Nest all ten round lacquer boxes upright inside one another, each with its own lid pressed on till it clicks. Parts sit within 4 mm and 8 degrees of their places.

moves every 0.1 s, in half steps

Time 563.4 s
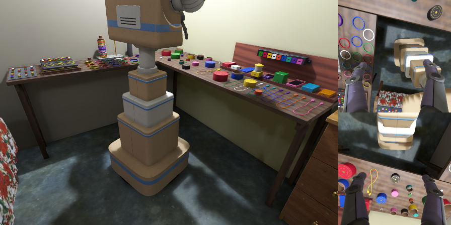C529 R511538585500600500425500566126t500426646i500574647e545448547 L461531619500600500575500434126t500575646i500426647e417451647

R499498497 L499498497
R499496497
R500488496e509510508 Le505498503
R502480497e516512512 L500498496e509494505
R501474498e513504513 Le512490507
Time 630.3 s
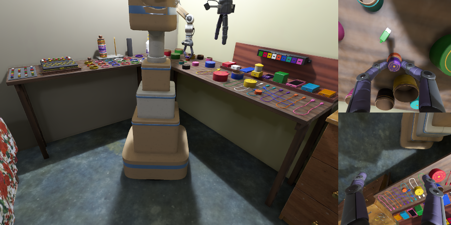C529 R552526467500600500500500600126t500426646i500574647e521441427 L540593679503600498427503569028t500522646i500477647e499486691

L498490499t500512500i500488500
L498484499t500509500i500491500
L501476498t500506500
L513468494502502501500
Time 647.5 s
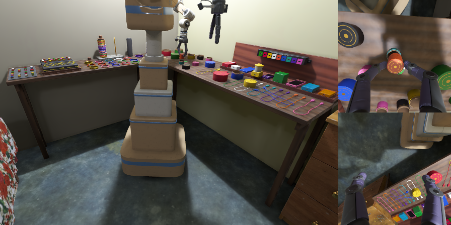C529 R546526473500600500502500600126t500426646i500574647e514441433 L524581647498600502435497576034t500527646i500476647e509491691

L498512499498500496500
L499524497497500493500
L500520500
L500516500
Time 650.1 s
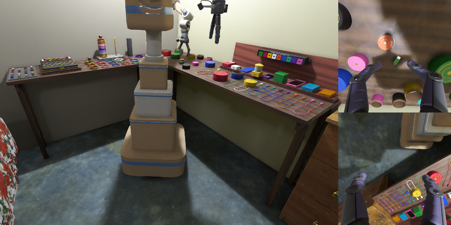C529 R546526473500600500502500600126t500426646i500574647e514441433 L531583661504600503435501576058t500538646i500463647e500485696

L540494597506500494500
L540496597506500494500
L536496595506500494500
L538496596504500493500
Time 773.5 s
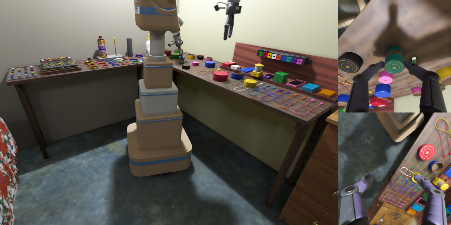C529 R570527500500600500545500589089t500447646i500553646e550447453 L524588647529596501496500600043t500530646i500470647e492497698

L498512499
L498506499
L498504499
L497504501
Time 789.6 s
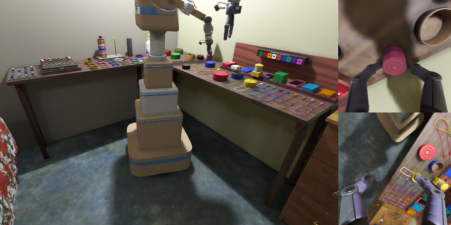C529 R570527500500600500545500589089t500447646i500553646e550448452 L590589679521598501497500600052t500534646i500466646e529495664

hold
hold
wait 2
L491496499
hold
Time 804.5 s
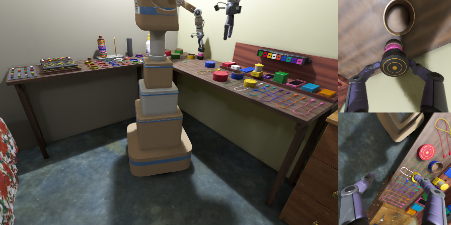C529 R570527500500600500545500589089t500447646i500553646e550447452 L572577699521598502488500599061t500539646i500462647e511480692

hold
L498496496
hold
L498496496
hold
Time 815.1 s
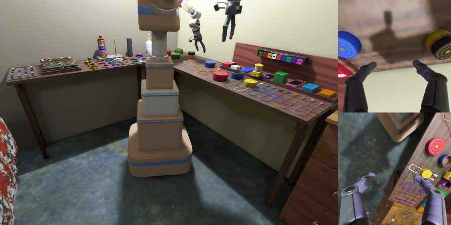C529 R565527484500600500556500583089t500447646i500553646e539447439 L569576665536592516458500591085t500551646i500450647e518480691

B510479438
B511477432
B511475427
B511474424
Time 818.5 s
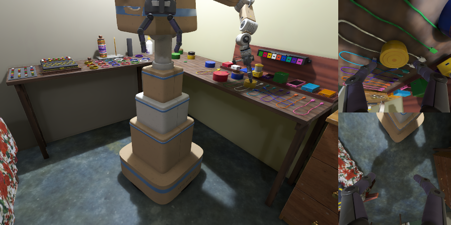C529 R489527403500600500599500515089t500447646i500553646e438447392 L624590523536592485539500592085t500551646i500450647e608487576

L497532501
L499522502
L499512502
L497504501
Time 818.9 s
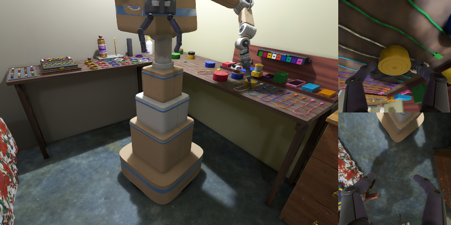C529 R489527403500600500599500515089t500447646i500553646e438447392 L624594523536592485539500592085t500551646i500450647e607491575

hold
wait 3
Lt500487500i500512500
hold
Li500512500
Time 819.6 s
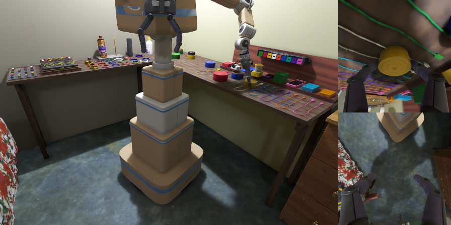C529 R489527403500600500599500515089t500447646i500553646e438447392 L624595523536592485539500592070t500542647i500456647e607491574

Lt500506500i500501500
Lt500504500i500505500
hold
L499490502t500498499i500505499
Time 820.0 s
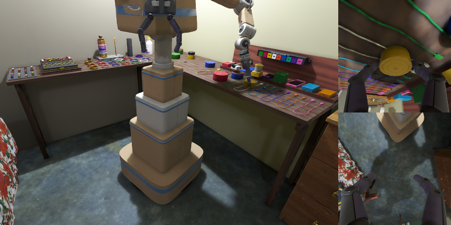C529 R489527403500600500599500515089t500447646i500553646e438447392 L624594523536592485539500592071t500547647i500459647e607491574

L499480502t500496499i500505499
L498464508e506476506
L493448519500498500500t500496500i500505500
L485440540
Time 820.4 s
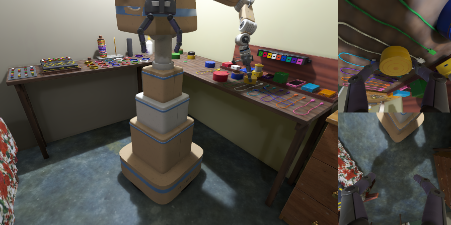C529 R489527403500600500599500515089t500447646i500553646e438447392 L623587525536592485538500592069t500546646i500460646e608486578

L478444564500496500500
L475456580500494500500
L473468594502494501500
L480478598502494501500
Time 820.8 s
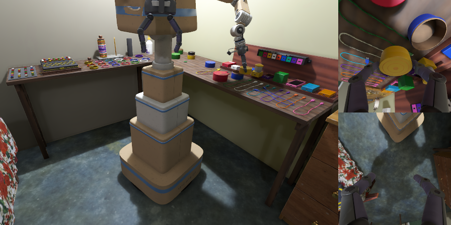C529 R489527403500600500599500515089t500447646i500553646e438447392 L618578541537592486535500594069t500545646i500460647e604480596

L487484598500494500500
L500486600500494500500
L511484601500494500500
L524484596500494500500
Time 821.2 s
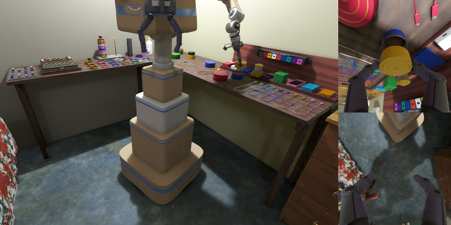C529 R489527404500600500599500515089t500447646i500553646e438447392 L618575563537592488531500595069t500545646i500460647e591475617

L537484590500494500500
L545486584500496500500
L547486577500496500500e461490530
L544486566501494498500e471498520
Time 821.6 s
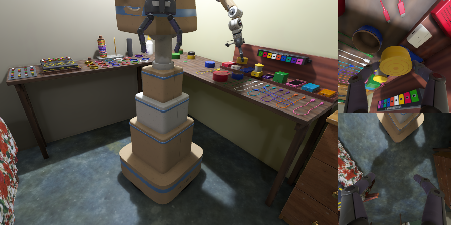C529 R489527403500600500599500515089t500447646i500553646e438447392 L628572582537592489527500596069t500545646i500460647e580471627

L536488552
L527492537500496500500
L518494525
L510494515
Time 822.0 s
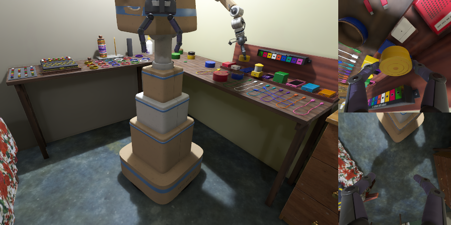C529 R489527404500600500599500515089t500447646i500553646e438447392 L634571591537592490524500597069t500545646i500460647e577470628

hold
hold
hold
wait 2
L497496498
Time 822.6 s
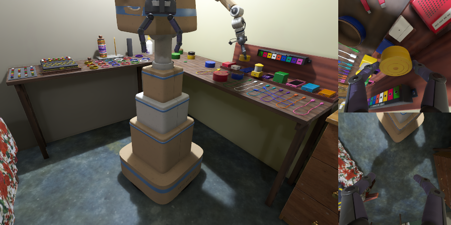C529 R489527404500600500599500515089t500447646i500553646e438447392 L635570592538592491524500597069t500545646i500460647e577470628

hold
L497496498
hold
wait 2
B499502506
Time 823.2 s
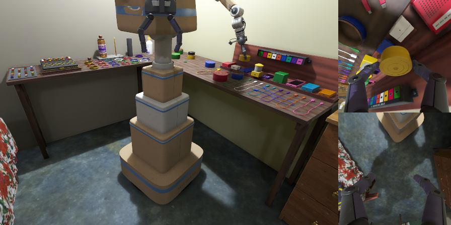C529 R489527404500600500599500515089t500447646i500553646e438447392 L635570591538592491524500597069t500545646i500460647e577470628

B498505517
B497508529
B497511540
B495514550
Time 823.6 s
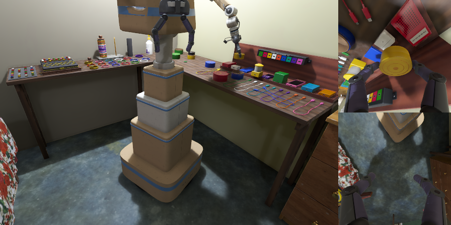C529 R502527408500600500597500525089t500447646i500553646e450447392 L628570610538592495514500599069t500545646i500460647e569470638

B494517560
B493519568
B492520572
B492521576
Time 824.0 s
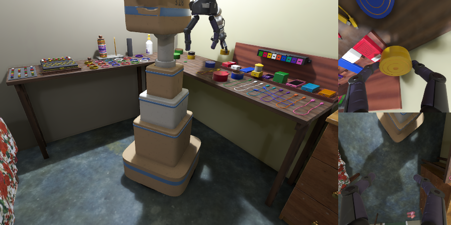C529 R527527422500600500589500545089t500447646i500553646e479447395 L608570646539592503493500600069t500545646i500460647e546470661

B492520575
B492520574
B492520572
B493519568
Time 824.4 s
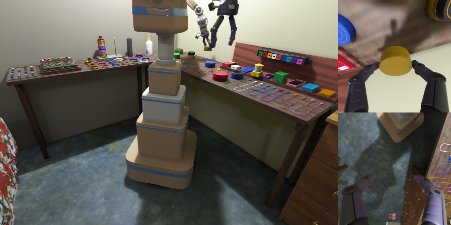C529 R551527443500600500577500563089t500447646i500553646e510447405 L579570679537592511471500596069t500545646i500460647e515470679

B494517561
B494515553
B496512542
B497509532
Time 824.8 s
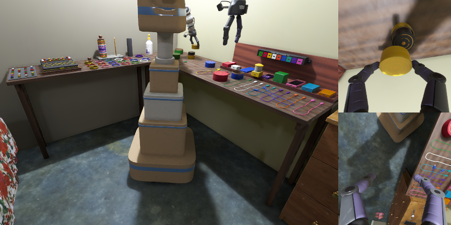C529 R563527460500600500567500575089t500447646i500553646e530447417 L556570697535592517457500590069t500545646i500460647e490470688

B498505519
B499502507
hold
hold
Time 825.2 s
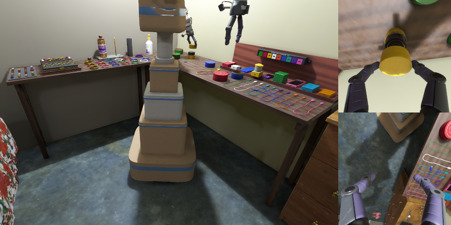C529 R565527462500600500565500576089t500447646i500553646e534448420 L552570699535592518455500589069t500545646i500460647e485470690

hold
hold
hold
hold
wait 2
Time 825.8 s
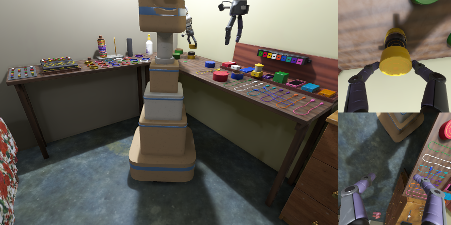C529 R565527462500600500565500576089t500447646i500553646e534447420 L552570699535592517455500589069t500545646i500460647e485470690

hold
L496496500
hold
hold
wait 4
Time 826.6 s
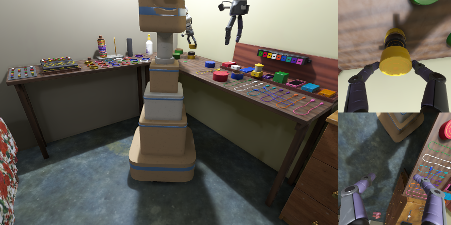C529 R565527462500600500565500576089t500447646i500553646e534447420 L552570700535592517455500589069t500545646i500460647e484470690

L497508498
L492522498
L489528498
L490526497
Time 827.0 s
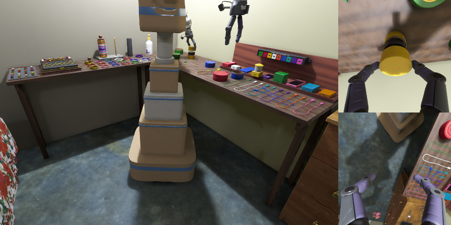C529 R565527462500600500565500576089t500447646i500553646e534447420 L551576699535592517455500589069t500545646i500460647e487471690

L495520497
L497516498
L497518498
L498520499
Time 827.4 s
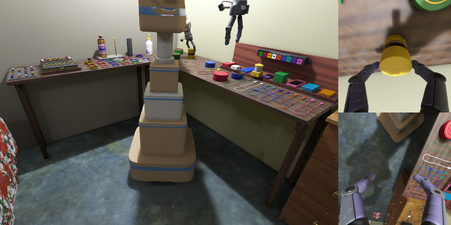C529 R565527462500600500565500576089t500447646i500553646e534447420 L551581699535592517455500589069t500545646i500460647e490472690

L498518499
L498518499
L497514498
L498506499
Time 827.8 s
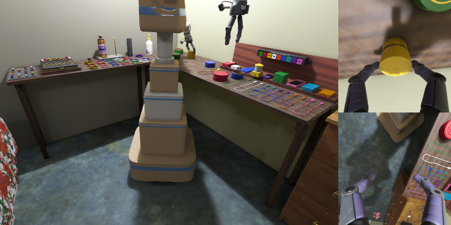C529 R565527462500600500565500576089t500447646i500553646e534447420 L551585699535592517455500589069t500545646i500460647e494473690

L499502497
L497502498
hold
L498498499
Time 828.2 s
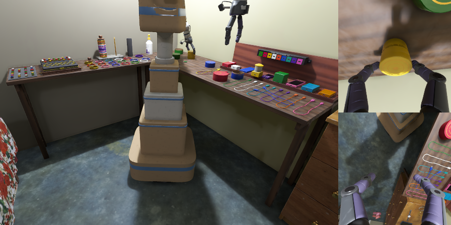C529 R565527462500600500565500576089t500447646i500553646e534447420 L550586699535592517455500589069t500545646i500460647e495474690

hold
hold
L498502499t500493500i500510499
L498506499t500482498i500525495
L498508499t500470494i500541487
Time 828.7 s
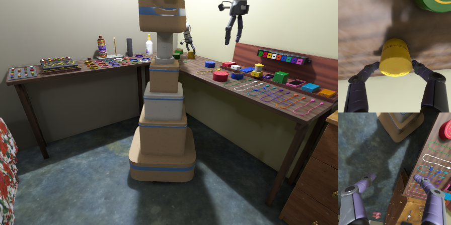C529 R565527462500600500565500576089t500447646i500553646e534447420 L551586699535592518455500589068t500545646i500461646e496474690

L498512499t500464491i500548481
L498514499
L498516499t500464491i500549481
hold
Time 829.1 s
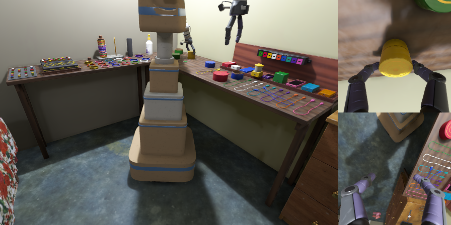C529 R565527461500600500565500576089t500447646i500553646e534447420 L551587699535592518455500589065t500544646i500462645e497474690

Li500548482
hold
hold
L497504498t500466492i500545484
L497490498t500473495i500537490
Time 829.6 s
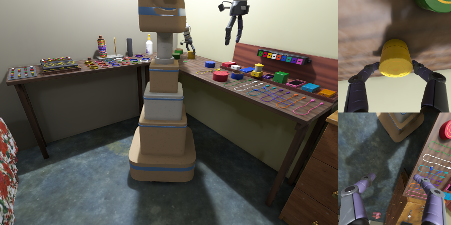C529 R565527462500600500565500576089t500447646i500553646e535447420 L551587699535592518455500589066t500544646i500462645e497474690

L498470499t500477497i500531493
L499448497t500481498i500528495e468478502
L501444487500502500500t500483498i500525495
L508450472500504500500t500485498i500523496
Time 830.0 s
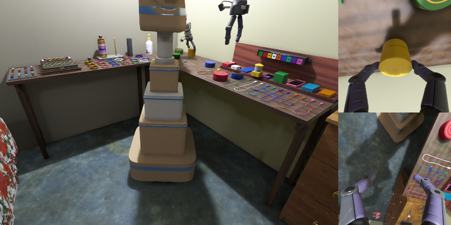C529 R565527462500600500565500576089t500447646i500553646e534447420 L551579698535592517455500590067t500544646i500461646e491471690

L523464451500508500500t500486499i500521497
L533474431500510500500t500487499i500520497
L539482416500512500500i500519497
L544484405500514500500t500488499
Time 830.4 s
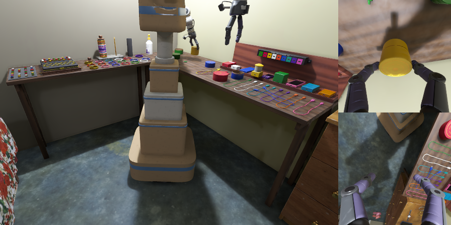C529 R565527462500600500565500576089t500447646i500553646e534447420 L558573684536592515462500593067t500544646i500460646e494471690

L545488399500514500500i500518497
L545490399500514500500
L547488400498514499500
L545488399498514499500
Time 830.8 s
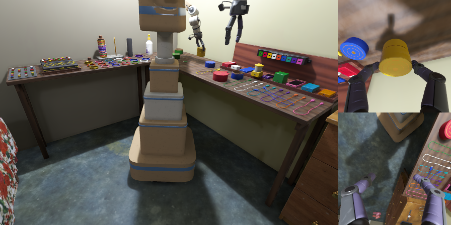C529 R565527462500600500565500576089t500447646i500553646e534447420 L568572662537592511472500596067t500544646i500460646e510475689

L544490400500514500500i500517497
L545490399500516500500
L546490401500514500500
L546488401500514500500
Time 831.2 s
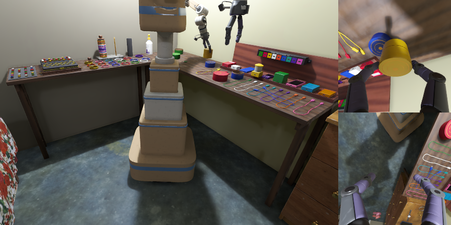C529 R565527462500600500565500576089t500447646i500553646e534447420 L579570640538592506483500599067t500544646i500460646e531480680

L543488402500514500500
L543490402500514500500e588504425
L545490403500514500500e580500422
L546488401501514498500e571500417
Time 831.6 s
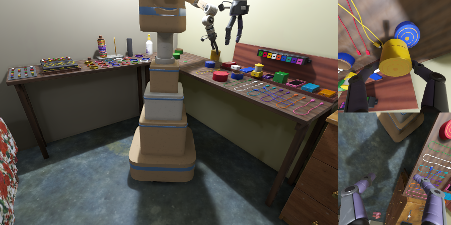C529 R565527462500600500565500576089t500447646i500553646e534447420 L589569619538592502494500600067t500544646i500460646e550482665

L544488400500514500500
L544488400498514499500
L544488400498516499500
L545490403500516500500
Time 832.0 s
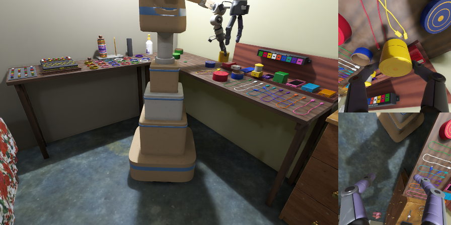C529 R565527462500600500565500576089t500447646i500553646e534447420 L600567597538592498505500600067t500544646i500460646e561482646

L544490405500514500500
L542490408499512497500
L539490413499512497500
L534492425498512499500e511496425
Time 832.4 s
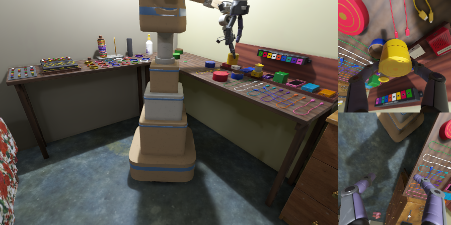C529 R565527461500600500565500576089t500447646i500553646e534447420 L610566576538592495515500599067t500544646i500460646e567482627

L529498433498510499500e506496429
L523504446499508497500
L518510459499508497500
L512516472
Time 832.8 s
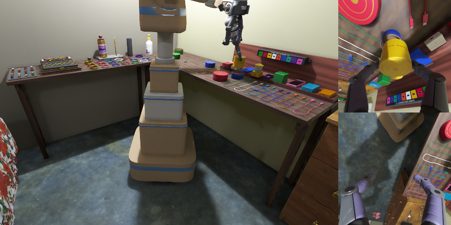C529 R565527461500600500565500576089t500447646i500553646e534447420 L616568563538592492522500598067t500544646i500460646e567483614

L507514485498502499500
L500510496500502500500
L497504501
L498500503
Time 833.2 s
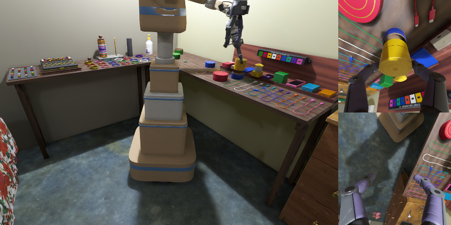C529 R565527461500600500565500576089t500447646i500553646e534447420 L617571560538592491523500597067t500544646i500460646e567485611

hold
hold
hold
hold
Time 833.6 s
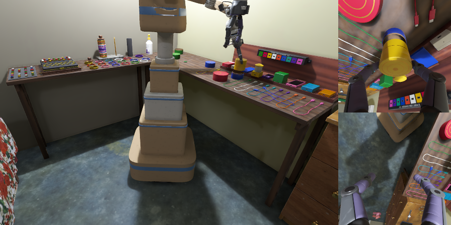C529 R565527461500600500565500576089t500447646i500553646e534447420 L617571561538592491523500597067t500544646i500460646e567485611

hold
L497496505
hold
L497496505
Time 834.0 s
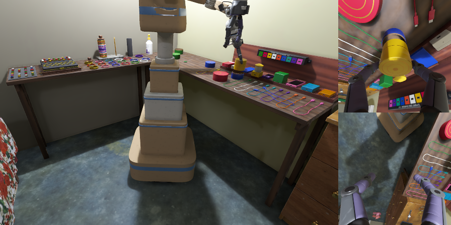C529 R565527461500600500565500576089t500447646i500553646e534447420 L617571561538592491523500597067t500544646i500460646e567485611

hold
hold
hold
hold
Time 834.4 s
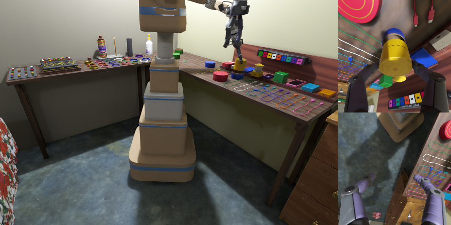C529 R565527461500600500565500576089t500447646i500553646e534447420 L617571561538592491523500597067t500544646i500460646e567485612

hold
hold
L496502500
L496510500498500499500
L496512500
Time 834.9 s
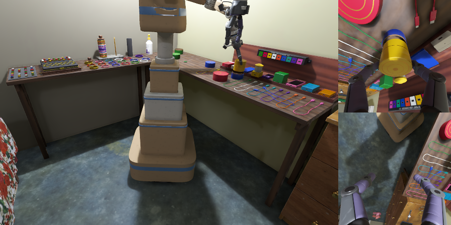C529 R565527461500600500565500576089t500447646i500553646e534447420 L617573561538592491523500597067t500544646i500460646e567486611

L496510500497500501500
L496512500
L496514502
L496516502
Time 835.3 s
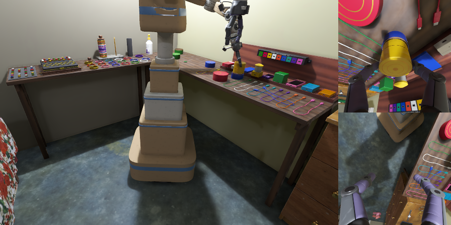C529 R565527461500600500565500576089t500447646i500553646e534447420 L617577560537592490523501597067t500544646i500460646e566488611

L496518502
L496520502
L496522502
L496522502
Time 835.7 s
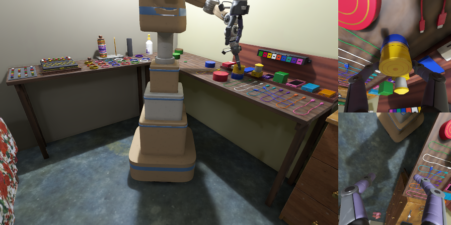C529 R565527461500600500565500576089t500447646i500553646e534447420 L616582561537592490523501597067t500544646i500460646e565491610

L497520501
L496514502
L498508503
L498502503
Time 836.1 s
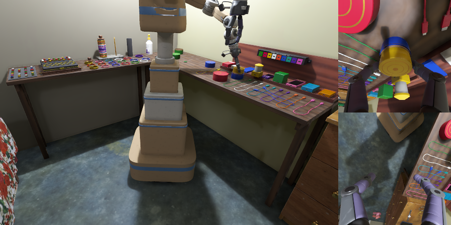C529 R565527461500600500565500576089t500447646i500553646e534447420 L616586561537592490523501597067t500544646i500460646e564494608

hold
hold
L497498501t500494500i500509499
L497500501500498500500t500501500i500501500
Lt500502500i500498500
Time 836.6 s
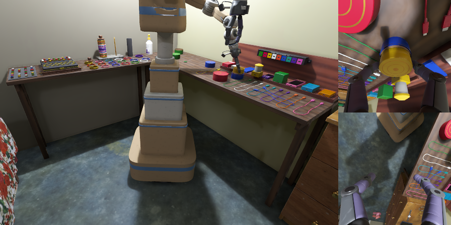C529 R565527461500600500565500576089t500447646i500553646e534447420 L616586560537592490522501598070t500546646i500460646e564494608

L496498502t500504500i500496500
L498494503t500509500i500487500
L498488503t500512500i500486500
L496480502t500506500i500490500
